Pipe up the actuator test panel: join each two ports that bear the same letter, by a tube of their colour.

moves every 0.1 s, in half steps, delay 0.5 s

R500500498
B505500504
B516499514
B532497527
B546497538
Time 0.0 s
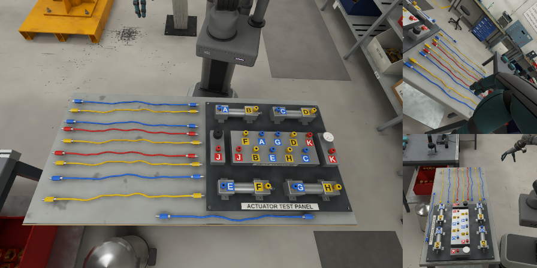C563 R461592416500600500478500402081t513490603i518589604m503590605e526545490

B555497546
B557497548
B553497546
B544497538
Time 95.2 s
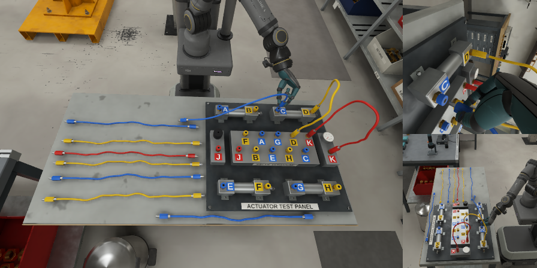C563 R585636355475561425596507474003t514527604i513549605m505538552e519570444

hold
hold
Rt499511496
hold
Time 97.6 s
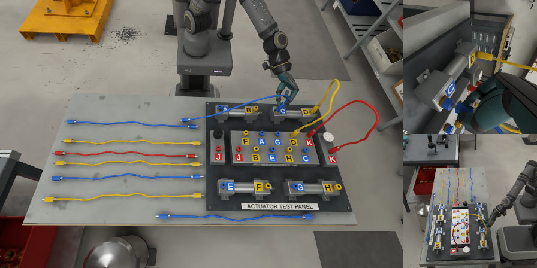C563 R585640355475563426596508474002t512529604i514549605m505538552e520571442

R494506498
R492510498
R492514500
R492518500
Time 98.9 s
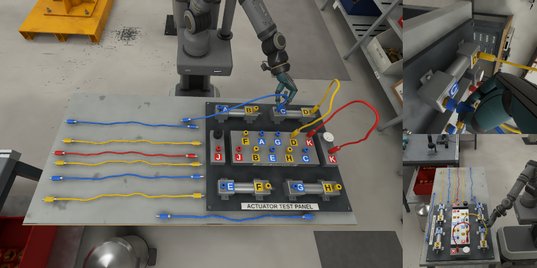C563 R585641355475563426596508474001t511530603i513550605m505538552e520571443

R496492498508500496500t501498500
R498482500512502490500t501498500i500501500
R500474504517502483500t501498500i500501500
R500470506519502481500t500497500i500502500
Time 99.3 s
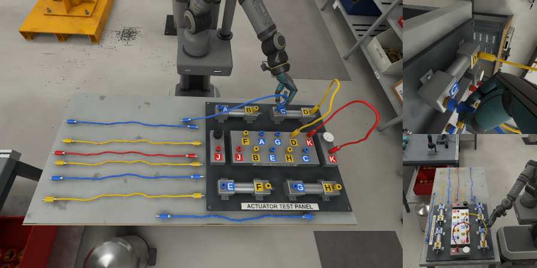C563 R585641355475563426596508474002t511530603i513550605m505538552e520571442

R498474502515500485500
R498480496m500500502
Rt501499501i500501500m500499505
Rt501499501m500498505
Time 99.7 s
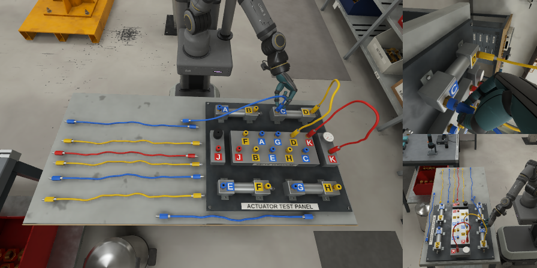C563 R584640355477567430596506474006t511527603i513553606m505538552e518570443

Rm500499506
hold
Rm500501504
R498498498
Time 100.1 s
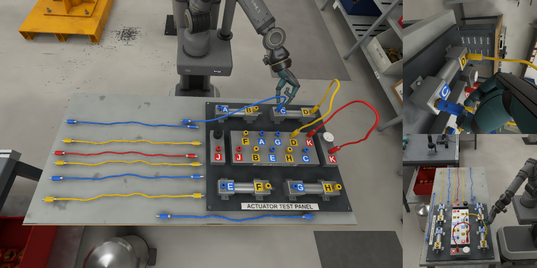C563 R585636356482574435597500474009t511524603i513555606m505537553e516570442

R496496494
R494494492m500500501
R496496492
hold
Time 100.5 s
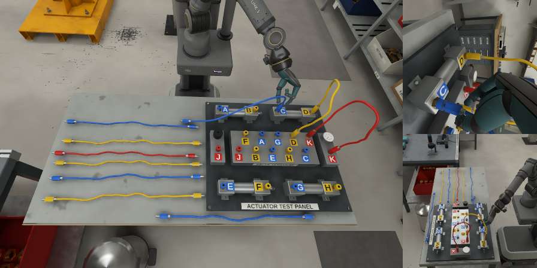C563 R585636356482574435597500474009t512523604i513555606m506536560e516570442

hold
Rt501503500i500496500
Rt500505500i500494500
Rt500505500i500494500
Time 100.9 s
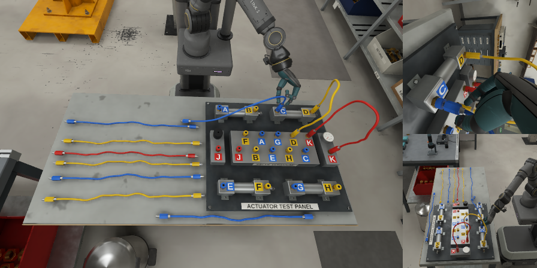C563 R584635355482574435597500474010t512523604i513555606m506536562e515570442

Rt500504500i501493500
Rt501504500i501494500
Rt500504500i501493499
Rt501503499i501494498
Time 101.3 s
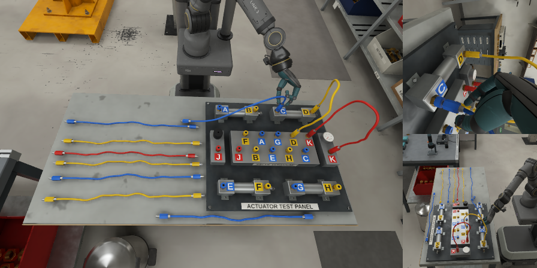C563 R584635355482574435597500474007t512525604i513553606m506536562e515570442

Rt501511496i502487495m500500499
Rt502518493i503481492m500500497
Rt502520493i504479491
Rt502519493m500500497
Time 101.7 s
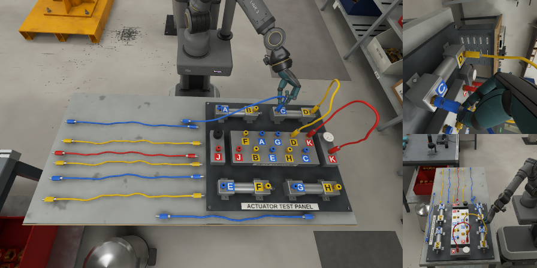C563 R584635355482574435597500474000t513529605i514547606m506536562e515570442

R498504500t502520492i503479490m500500497
R496508500i504479490
R498512500t502521492i504478490m500500497
R498516498t503523490i505476488
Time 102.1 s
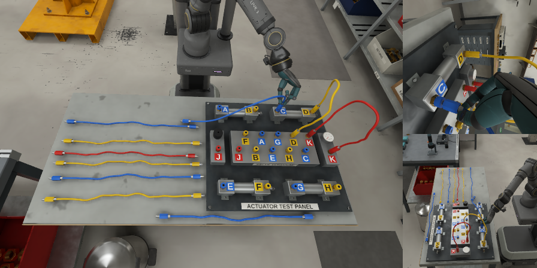C563 R584635355482574435597500474000t513530604i514545606m506536560e515570442

R498518498t503525489i505474487m500500498
R496520498m500500498
Ri505474486m500501498
hold
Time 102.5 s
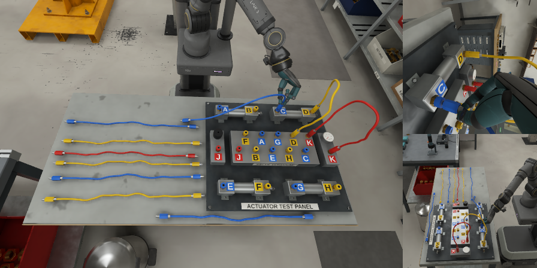C563 R584635355483574435597500474000t512530605i514544606m506536557e515570442

hold
hold
hold
hold
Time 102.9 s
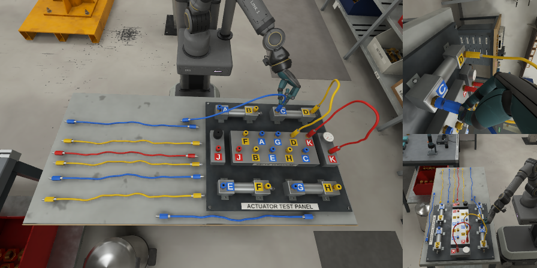C563 R585636355483574435597499474000t511531604i514545606m506537554e516570442

hold
R494520496
R494524494
R494526494
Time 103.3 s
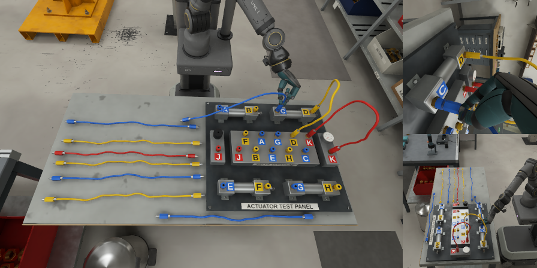C563 R585636355483574435597499474000t511531604i514545606m506538553e516570442

R496528494
R496524496
R494526496
R492528496
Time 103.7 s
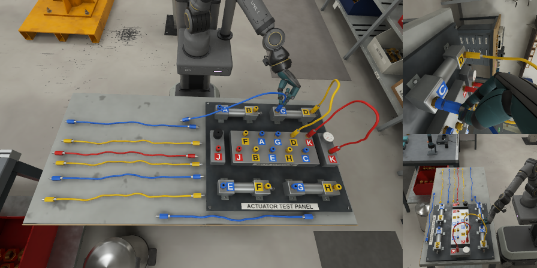C563 R585636355483574434597499474000t511531604i514545606m506538553e516570442

R490526496
R494514496
R496502496
R498492498
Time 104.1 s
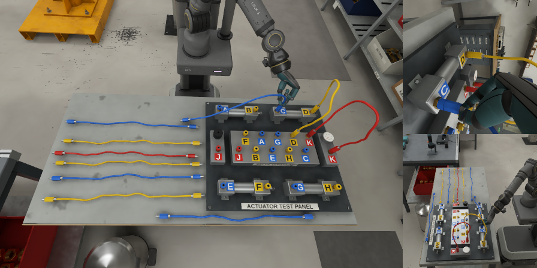C563 R585637355483573434597499474000t511531604i514545606m506538553e517570442

R498486498
R498486500
R498488500
hold
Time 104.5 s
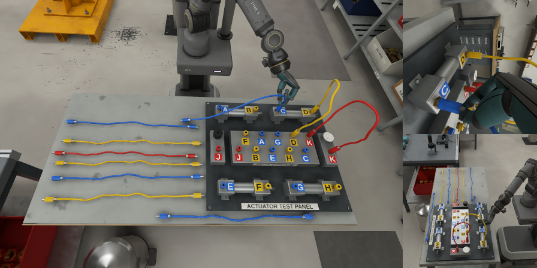C563 R585637355483574434597499474000t510532604i514545606m506538553e516570442

hold
hold
hold
hold
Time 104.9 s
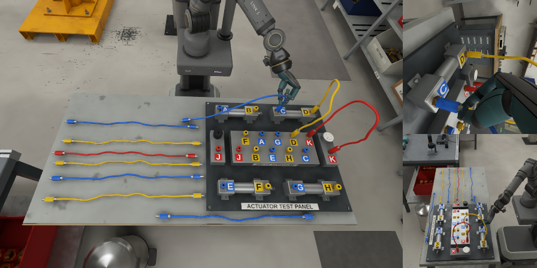C563 R584636354482574436597500474000t513532604i514545606m506538553e515570441

hold
hold
Ri505473486
hold
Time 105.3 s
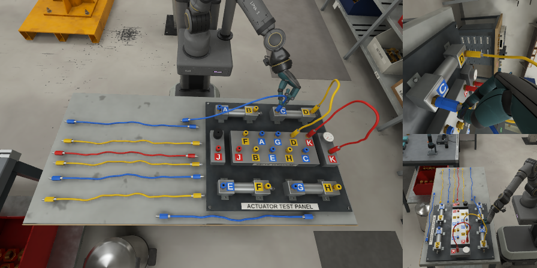C563 R584636354482574436597501474000t513532604i514545606m506538553e515570441

R498498500
hold
hold
hold
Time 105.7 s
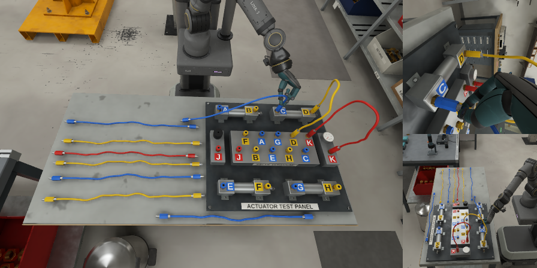C563 R584636354482574435597500474000t513533604i514545606m506538553e515570441

hold
Rt502519492i504478489m500500501
Rt501506497i502492496m500499504
Rt500493500i499507499m500499507
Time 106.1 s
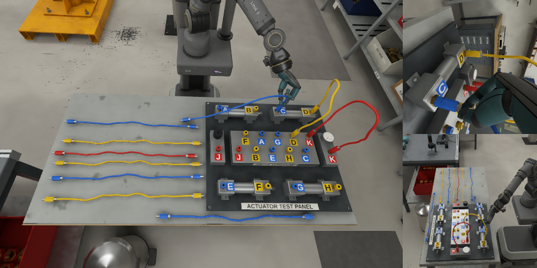C563 R584636354482574435597500474000t513533604i514545606m506537553e516570441

R498496502t500490500i499511499m500500507
Rt499489501i498513500m500500505
Rt500493501i499508501
Rt500498500
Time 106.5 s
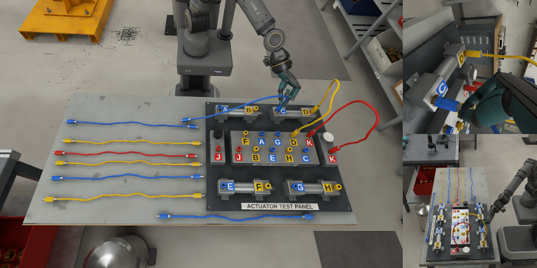C563 R584636354482574435597500474000t513533604i514545606m506537554e516570441

Ri500499500
R500486512500502500500i500499500
R503464528500504500500
R494440546502512500500
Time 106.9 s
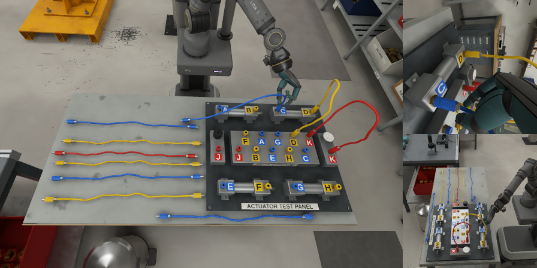C563 R584635354482574435597500474011t513523604i513556605m506537561e515570441

R474426555502524500500
R444428552504538498500
R415438539502548498500
R393454520504554498500
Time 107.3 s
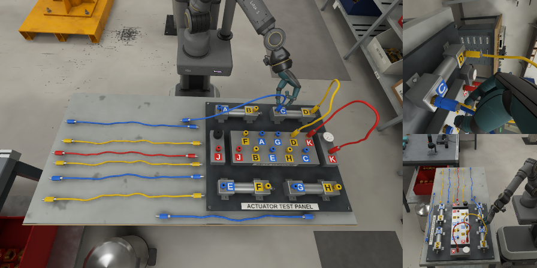C563 R585634355482574435596500474011t513522604i513557606m506536562e515569443

R380468506502556496500
R374480493502556496500
R369492485502554494500
R369502475502554494500
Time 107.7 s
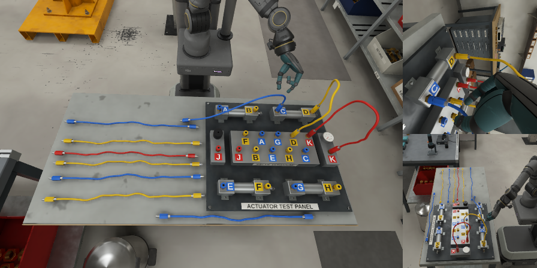C563 R579622365473575440591500459011t513522604i513557606m506536562e511566455

R369514467500552492500
R370530459500550494500
R374544453500548494500
R382560450502548494500
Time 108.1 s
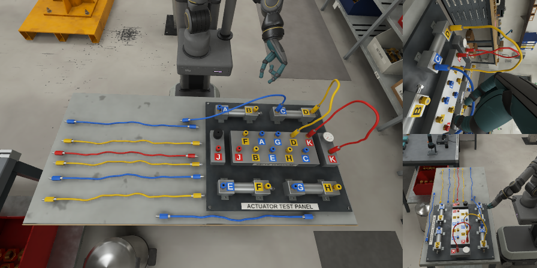C563 R558617366457577452573498431011t513522604i513557606m506536562e507565464

R390570450504548496500
R398578450506548496500
R406584451506546496500
R416584457506542496500
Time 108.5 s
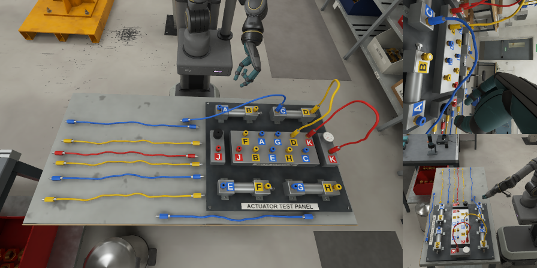C563 R535620361448579468548496412011t513522604i513557606m506536562e507565463

R427580465504538498500
R441570476504530498500
R451560486502520498500
R468542493500510498500
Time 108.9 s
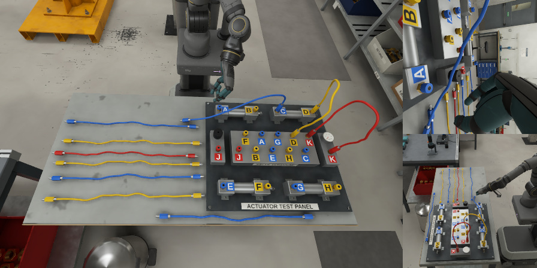C563 R516633353444581486520497402011t513522604i513557606m506536562e507567451

hold
R494506500500502500500
hold
hold
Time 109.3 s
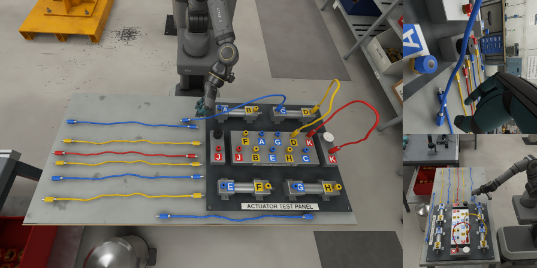C563 R503647347444583501498500400011t513522604i513557606m506536562e507570439

hold
hold
hold
R500500500
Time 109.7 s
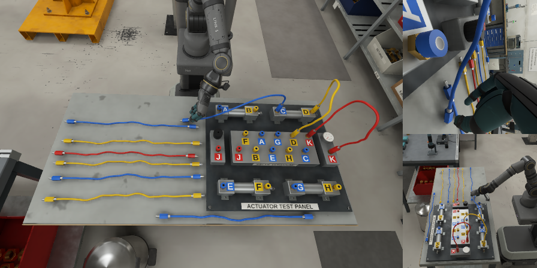C563 R500651347444583503495500400011t513522604i513557606m506536562e507571437

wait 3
R492510498500502498500
R486522499500506498500
R476538499500508496500
R472544499500508496500
R474538501
R482526501
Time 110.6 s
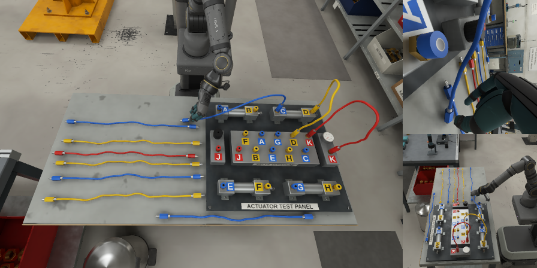C563 R500651347444583503494500400011t513522604i513557606m506536562e507571437

hold
R496504500
hold
Rt500502501i500496500
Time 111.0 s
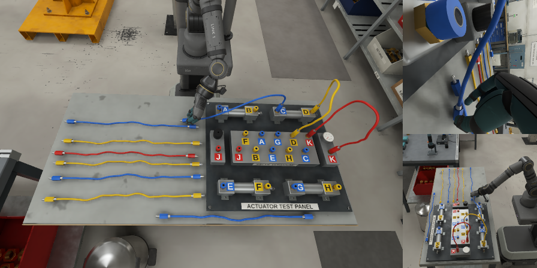C563 R496658347446584506490500401011t513522604i513557606m506536562e507572434

Rt500504501i500494500
Rt500504500i501494500
Rt500506500i501493500
Rt500506500i501493500
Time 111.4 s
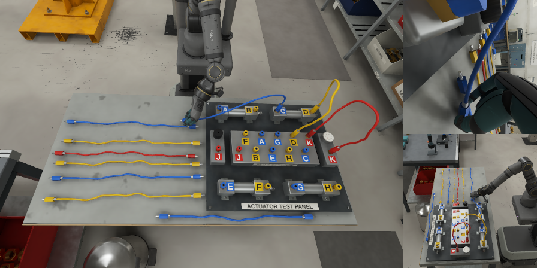C563 R495659347446584506490500401011t513522604i513557606m506536562e507573433

Rt500505499i500494498
Rt501515494i502484493m500500498
Rt503525489i505475487m500500497
Rt503528487i505474486
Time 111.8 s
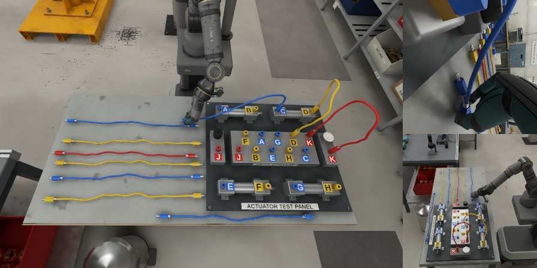C563 R495659347446584506490500401005t513526605i513551606m506536562e507573433

R498492500t503529487i505473486m500500497
R498480500
R498454498m500500497
R500432498i505473485
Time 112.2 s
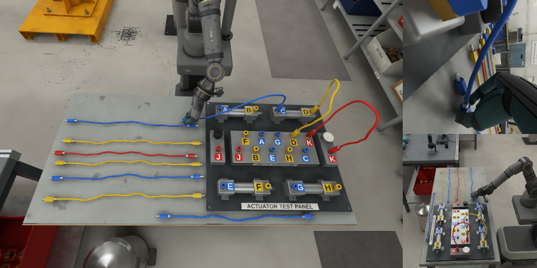C563 R495659347446584506490500401002t513527605i513548605m506537560e507573433

R500426500
R500436500t504528487m500500498
R498460500
hold
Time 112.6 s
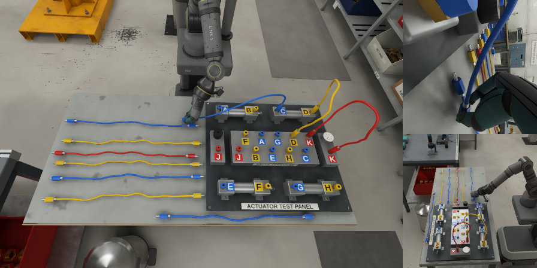C563 R495656347446584506490500401002t512528605i514548606m506537557e507572435

Rm500501498
hold
hold
R506474500500496494500
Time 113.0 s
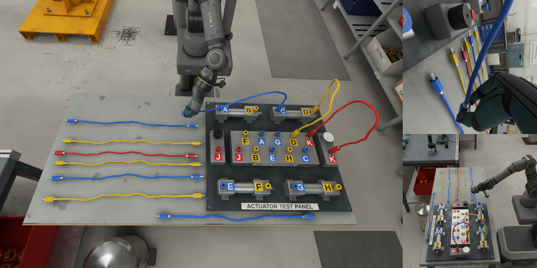C563 R495645347446584505490500401002t512528605i513548606m506537555e506570440

R514446501499492486500
R532416503499482474500
R548404502499474466500
R564394502501466462500
R572394503503462462500
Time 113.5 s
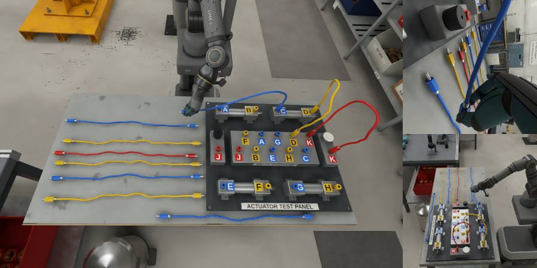C563 R495644347447585505490500400002t512528605i513548606m506538553e506569440

R570402503505462464500
R562416504505464466500
R548436500505470472500
R534454501505476478500
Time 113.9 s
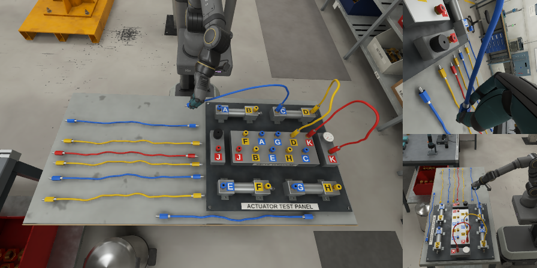C563 R503628347463593499504501400002t512528605i513548606m506538553e505567449

R518474499503484486500
hold
hold
hold
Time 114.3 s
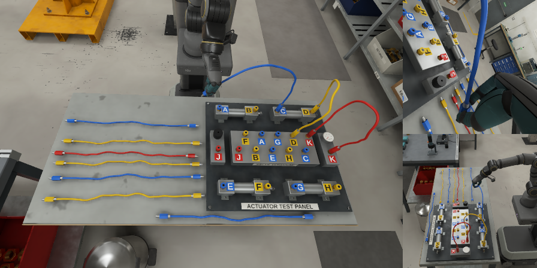C563 R515613348483598496525500403002t512528605i513548606m506538553e505566452

hold
hold
R498502500
hold
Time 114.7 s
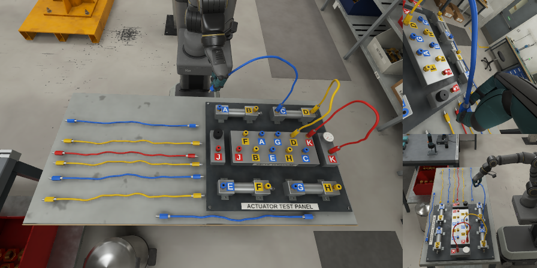C563 R518610348489599496532500405002t512528605i513548606m506538553e504566452

hold
Rt505528487i505474486
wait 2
B503502500
B510508500
B522518500
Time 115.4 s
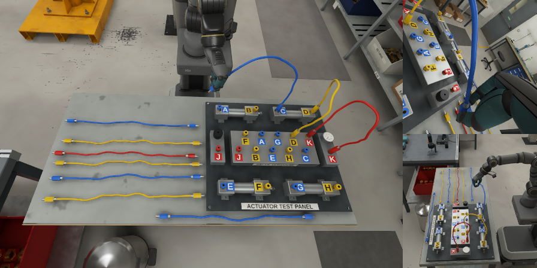C563 R518610348489599496532500405002t512528605i513548606m506538553e504566452

B533527500
B541533499
R502502496 B546537499
B548539499
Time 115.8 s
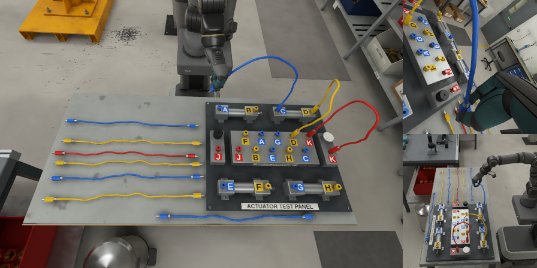C563 R518610347489599496532500405002t513528605i514548606m506538553e505566450

B546538500
B541533500
B534527500
B525520500
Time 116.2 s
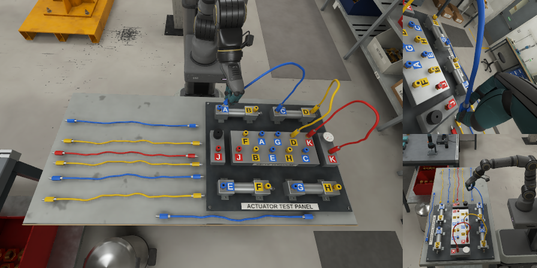C563 R532610331489599496532500405002t513528605i514548606m506538553e518566434

B513511500
hold
hold
hold
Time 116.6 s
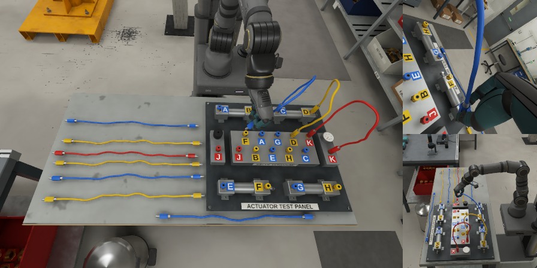C563 R546610313489599496532500405002t513528605i514548606m506538553e533566416

hold
hold
hold
hold
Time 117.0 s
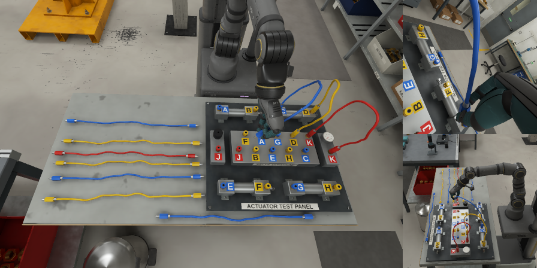C563 R549610310489599496532500405002t513528605i514548606m506538553e536566413

R516504501504492494500
R538510503507484486500
R568520502513474478500
R590526501515468471500
R608532502519464465500
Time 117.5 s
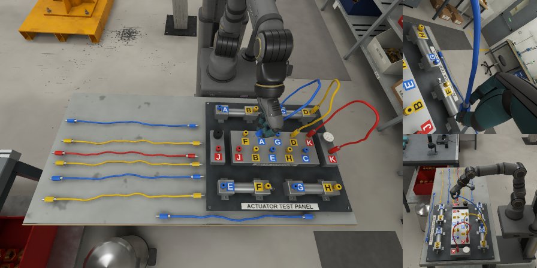C563 R549610310489599496532500405002t513528605i514548606m506538553e535566413

R618534502521462463500
R620538502525460463500
R620542500527460463500
R618548500527462465500
